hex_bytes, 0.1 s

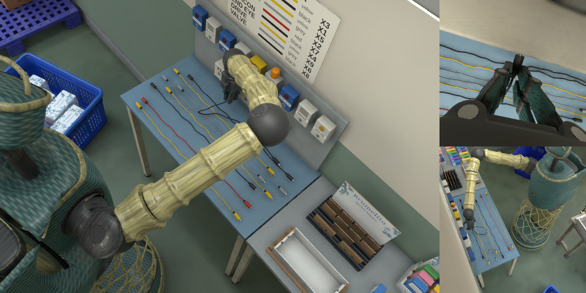R 125 1290 972, 3 100 2, 64 0 -76, 13. Base. Camera 2272, 5 87 49, 100 -6 0

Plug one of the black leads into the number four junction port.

82A801801800800800FED800800800
